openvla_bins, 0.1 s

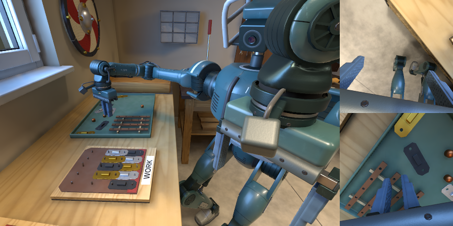R -288 1 777, -2 89 46, -83 -27 50, 19. L 120 107 244, -2 89 46, -58 -39 72, 110. Base. Camera 455, 2 -89 -46

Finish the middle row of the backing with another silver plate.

123 120 144 128 114 121 43 128 128 128 128 128 128 255 128 128 128
